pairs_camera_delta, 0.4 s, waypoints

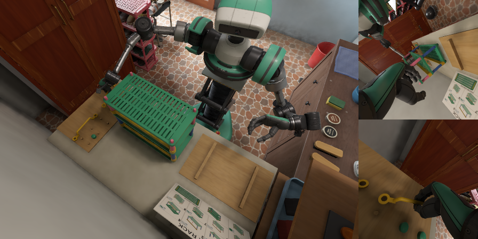R -455 -178 1131, -1 46 89, -84 -48 25, 0, tips 15 42 123, 23 52 125, 6 51 124, -10 40 60, -21 40 54. L 330 71 761, -79 61 -7, 52 60 -61, 34, tips 15 -22 124, 21 -71 125, 4 -71 125, -13 -72 121, -27 -74 109. Base. Camera 1820, 1 -46 -89

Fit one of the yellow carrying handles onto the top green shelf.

R: position x=+0 y=-8 z=-13 rotation rx=+0.1 ry=+0.0 rz=+0.0 thumb thumb_x=+1 thumb_y=+5 thumb_z=-2 index index_x=-1 index_y=-2 index_z=-1 middle middle_x=+0 middle_y=-2 middle_z=-1 ring ring_x=-1 ring_y=+2 ring_z=-3 little little_x=+0 little_y=+1 little_z=-3 | L: position x=+0 y=+0 z=+0 grip=-1 thumb thumb_x=+0 thumb_y=+0 thumb_z=-1 index index_x=+0 index_y=+0 index_z=+0 middle middle_x=+0 middle_y=+0 middle_z=-1 little little_x=+0 little_y=+0 little_z=+0 | base forward=+0 left=+0 turn_left=+0.0
